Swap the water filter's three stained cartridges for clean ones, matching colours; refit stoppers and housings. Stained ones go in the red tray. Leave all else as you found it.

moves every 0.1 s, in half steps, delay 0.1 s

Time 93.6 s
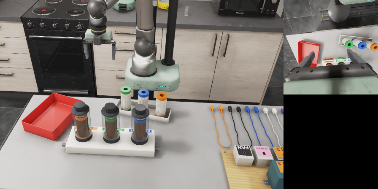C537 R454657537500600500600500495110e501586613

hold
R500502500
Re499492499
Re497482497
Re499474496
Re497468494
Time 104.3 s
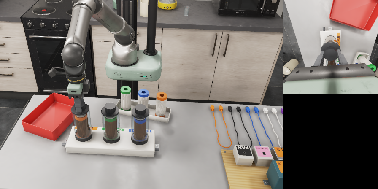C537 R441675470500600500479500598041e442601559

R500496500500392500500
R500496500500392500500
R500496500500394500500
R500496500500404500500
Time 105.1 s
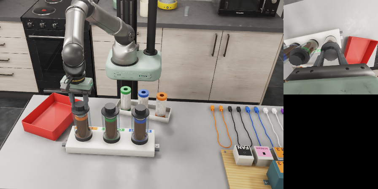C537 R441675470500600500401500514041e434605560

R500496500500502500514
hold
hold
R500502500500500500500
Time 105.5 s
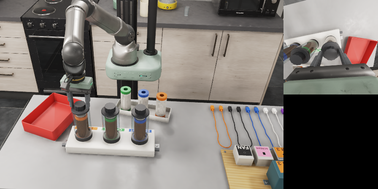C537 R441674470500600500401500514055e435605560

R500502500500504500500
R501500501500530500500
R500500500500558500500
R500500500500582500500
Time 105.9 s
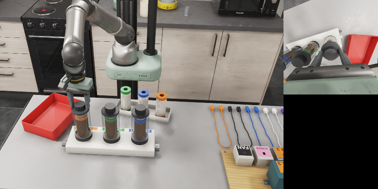C537 R441674470500600500407500536055e436604560

R500500500500600500500e517492497
R500500500500606500500
R500500500500608500500
R500500500500608500500
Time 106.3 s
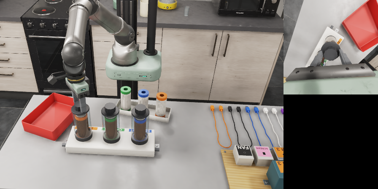C537 R441674470500600500461500592055e441602560

R501502501500608500500
R500500500500608500500
R500498500500608500500
R500500500500608500500
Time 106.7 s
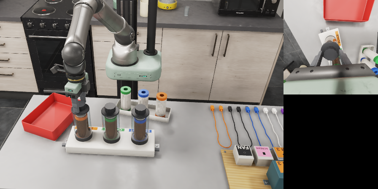C537 R441674470500600500542500591055e446599559

R500500500500608500500
R500500500500606500500
R500502500500606500500
R500502500500608500500e516498496
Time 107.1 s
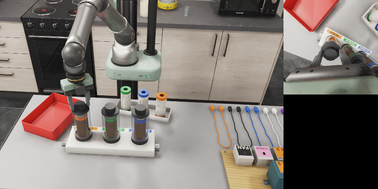C537 R441675470500600500595500530055e452598558

R500500500500608500500
R500498500500608500500
R501500499500608500500
R500500500500608500500
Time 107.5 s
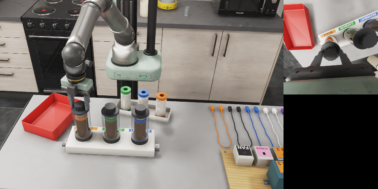C537 R441675470500600500586500449055e456597557

R500500500500608500500
R500500500500608500500
R500502500500608500500
R500502500500608500500
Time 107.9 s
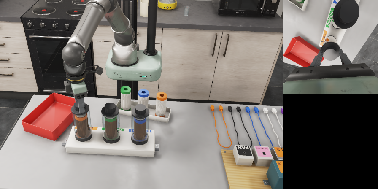C537 R441675470500600500520500402055e462597556

R500500500500606500500
R500500500500606500500
R500500500500608500500
R500500500499608501500
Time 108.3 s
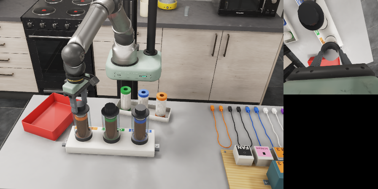C537 R441675470500600500441500419055e467598554

R500500500499608501500
R500500500500608500500e516500496
R500502500500606500500
R500502500500596500500
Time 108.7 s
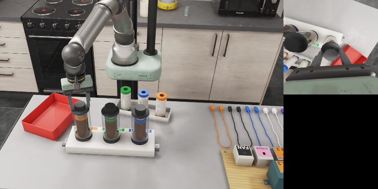C537 R441675470500600500402500479055e470598554

R501500501500580500500
R500500500500546500500
R500500500500514500500
hold
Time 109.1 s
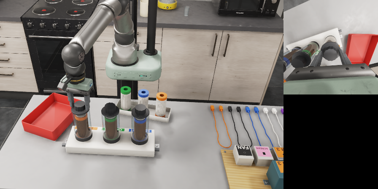C537 R441675470500600500404500527055e473599552

hold
hold
hold
R500500500500500500460
R500500500500500500460
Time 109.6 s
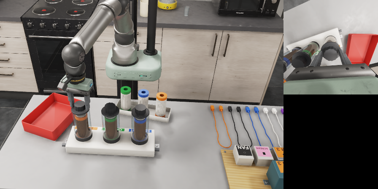C537 R441675470500600500404500527054e473599553

R500500500500500500460
R500500500500500500490
R500500500500484500490
R500500500500456500490
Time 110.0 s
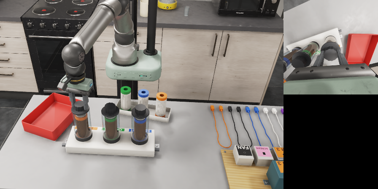C537 R441675470500600500402500522041e473598553

R500500500500430500500
R500500500500408500500
R500500500500396500500
R500500500500392500500
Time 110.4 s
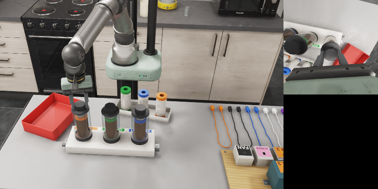C537 R441675470500600500406500467041e471598553

R500500500500392500500
R500498500500392500500
R500498500500392500500
R500498500500392500500
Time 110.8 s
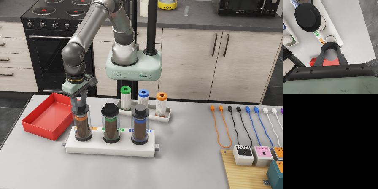C537 R441675470500600500471500404041e465597555

R500498500500392500500
R500498500500392500500
R501498501500394500500
R501498501500394500500
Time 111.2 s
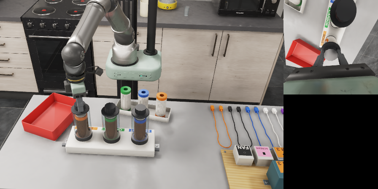C537 R441675470500600500542500409041e461597556

R501498501500392500500
R501498501500392500500e472504506
R501498501500392500500
R501498501500392500500
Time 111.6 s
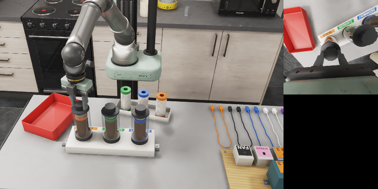C537 R441675470500600500595500470041e456597557

R501498501500392500500
R501496501500392500500
R500496500500392500500
R500496500500392500500
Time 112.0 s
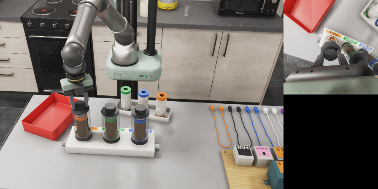C537 R441674470500600500580500560041e449598558

R500496500500392500500
R500496500500392500500
R500496500500392500500
R500496500500392500500e473510504
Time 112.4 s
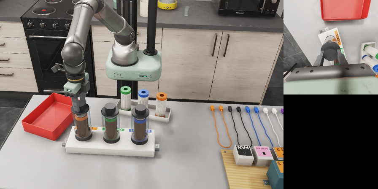C537 R441674470500600500510500600041e445600559

R500496500500392500500
R500496500500394500500
R500496500500392500500
R500496500500392500500
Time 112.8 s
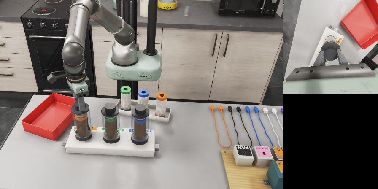C537 R441674470500600500441500581041e440602559

R500496500500398500500
R500494500500410500500
R500494500500436500500
R501496499500472500500
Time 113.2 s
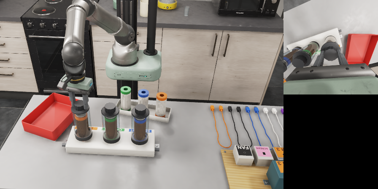C537 R441674470500600500401500517041e435605560

R501496499500494500500
hold
hold
R501496499500500500514
hold
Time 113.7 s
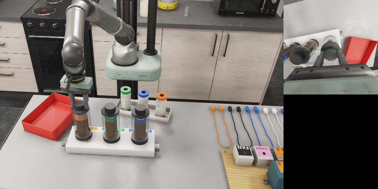C537 R441674470500600500401500514041e435605560

hold
hold
R499502501500516500500e497502500
R500500503500544500500
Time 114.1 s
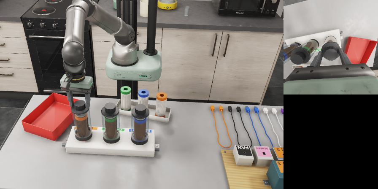C537 R441673470500600500401500516055e435605560

R499500501500572500500
R501500499500592500500
R501500499500604500500
R500500500500608500500
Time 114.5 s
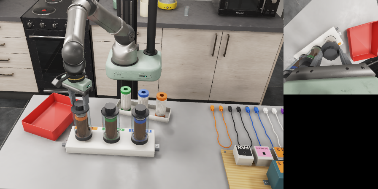C537 R441674470500600500427500568055e439602560

R499500501500608500500
R500500500500608500500
R500500500500608500500
R500500500500608500500
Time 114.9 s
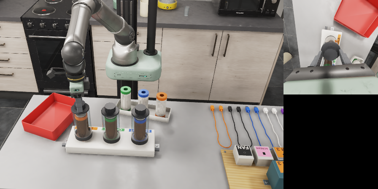C537 R441674470500600500502500600055e445600559

R500500500500606500500e517494497
R500500500500608500500
R499500501500608500500
R501500501500608500500
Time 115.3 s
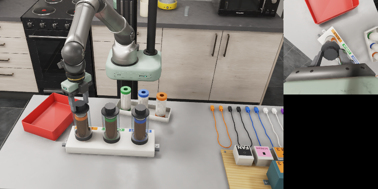C537 R441674470500600500575500566055e449598559

R500500500500608500500
R499500499500608500500
R501500499500608500500
R500500500500606500500
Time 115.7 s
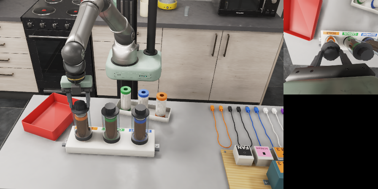C537 R441674470500600500599500488055e455597558

R500500500500606500500
R500500500500608500500
R500500500500608500500
R500500500500608500500
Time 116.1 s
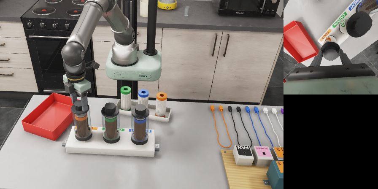C537 R441674470500600500558500419055e460597556

R500500500500608500500e514500497
R500502500500608500500
R500502500500608500500
R503500500500606500500
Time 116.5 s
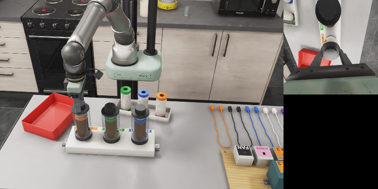C537 R441674470500600500489500401055e463597556

R500500500500606500500
R499500501500608500500
R500500500499608501500
R500500500499608501500
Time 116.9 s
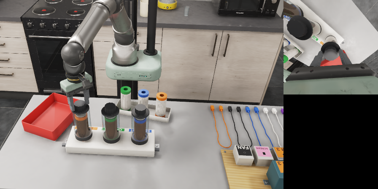C537 R441674470500600500413500450055e470597554

R500500500500602500500
R500500500500590500500
R501500499500564500500
R500500500500528500500
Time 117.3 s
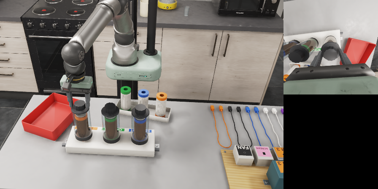C537 R441674470500600500401500515055e473598553

R500500500500506500500
hold
hold
R500500500500500500460
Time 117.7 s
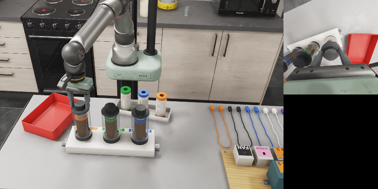C537 R441674470500600500404500527055e474598553

R500500500500500500460
R500500500500500500460
R500500500500500500490
R500500500500484500490
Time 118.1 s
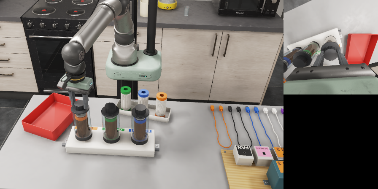C537 R441674470500600500404500527042e474598553

R500500500500456500490
R500500500500428500500
R500500500500406500500
R500500500500396500500
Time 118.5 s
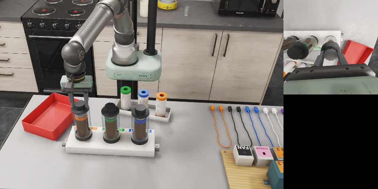C537 R441674470500600500403500476042e471598554

R500500500500394500500
R500500500500392500500
R500500500500392500500
R500498500500392500500
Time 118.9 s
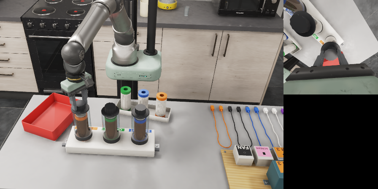C537 R441674470500600500443500418042e467597555

R500498500500392500500
R500498500500392500500
R500498500500392500500
R500498500500392500500e473500507
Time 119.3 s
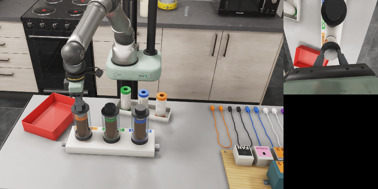C537 R441674470500600500533500405042e461597556

R500498500500392500500
R500498500500392500500
R500498500500394500500
R500498500500392500500
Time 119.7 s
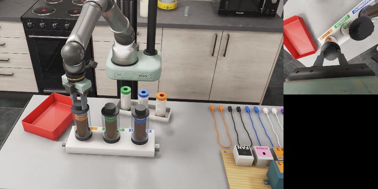C537 R441673470500600500592500460042e456597557

R500498500500392500500
R500498500500392500500
R500498500500392500500
R500496500500392500500
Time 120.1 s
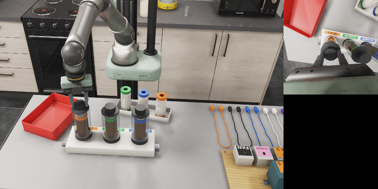C537 R441673470500600500595500532042e452598558

R500496500500392500500
R500496500500392500500e472508506
R500496500500392500500
R500496500500394500500
